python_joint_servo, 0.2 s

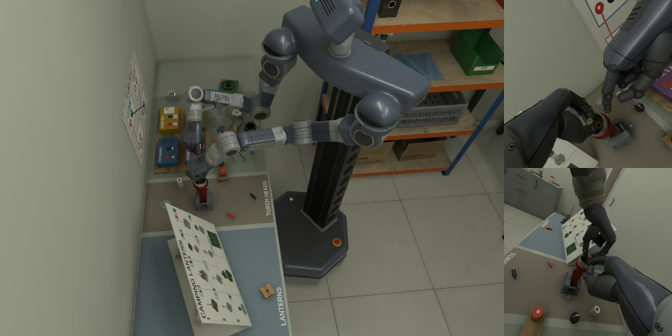R joints 74 20 -44 100 63 -96 -50, 416 -274 186, 2 27 -96, 76 63 19, 0, tips 33 78 95, 29 110 122, 6 40 64, -10 37 59, -22 37 55. L joints -76 53 60 73 -31 -64 -21, 487 -189 193, 3 -2 -100, -79 61 -4, 8, tips 15 -35 125, 24 -57 125, 6 -59 125, -10 -42 59, -22 -40 54. Torso joints 692. Base. Camera 871 578 1379, -38 -45 -81, -77 64 0
right.servo_j([1.289, 0.345, -0.765, 1.741, 1.092, -1.680, -0.865])
right.gripper.move(0.000)
right.move_thumb(0.033, 0.078, 0.095)
right.move_index(0.029, 0.110, 0.122)
right.move_middle(0.006, 0.040, 0.064)
right.move_ring(-0.010, 0.037, 0.059)
right.move_little(-0.022, 0.037, 0.055)
left.servo_j([-1.332, 0.920, 1.046, 1.268, -0.546, -1.124, -0.363])
left.gripper.move(0.008)
left.move_thumb(0.015, -0.035, 0.125)
left.move_index(0.024, -0.057, 0.125)
left.move_middle(0.006, -0.059, 0.125)
left.move_ring(-0.010, -0.042, 0.059)
left.move_little(-0.022, -0.040, 0.054)
torso.move(0.692)
base.move(0.000, 0.000, 0.000)

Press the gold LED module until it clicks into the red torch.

right.servo_j([1.257, 0.351, -0.773, 1.727, 1.086, -1.650, -0.854])
right.move_thumb(0.034, 0.078, 0.096)
right.move_index(0.028, 0.110, 0.122)
right.move_middle(0.005, 0.040, 0.064)
right.move_ring(-0.010, 0.038, 0.059)
right.move_little(-0.021, 0.037, 0.055)
left.servo_j([-1.335, 0.902, 1.051, 1.262, -0.535, -1.106, -0.359])
left.gripper.move(0.000)
left.move_thumb(0.015, -0.041, 0.123)
left.move_index(0.023, -0.055, 0.125)
left.move_middle(0.006, -0.055, 0.124)
